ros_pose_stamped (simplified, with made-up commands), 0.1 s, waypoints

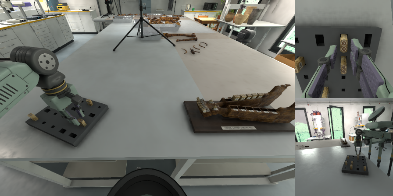R 519 292 81, 0 0 -100, -93 36 0, 26. Base. Head -1 43. Camera 239 -1 450, 73 -1 -68, -1 -100 0
pose: {position: {x: 0.5195, y: 0.2915, z: 0.0810}, orientation: {x: -0.568, y: 0.823, z: 0.002, w: 0.001}}
gripper: {position: 0.0262}
base: {forward: 0.0000, left: 0.0000, turn_left: 0.000}
head: {pan: -0.009, tilt: 0.750}

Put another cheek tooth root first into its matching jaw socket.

pose: {position: {x: 0.5189, y: 0.2913, z: 0.0627}, orientation: {x: -0.569, y: 0.823, z: 0.001, w: 0.001}}
base: {forward: 0.0002, left: -0.0003, turn_left: 0.000}
head: {pan: -0.015, tilt: 0.746}
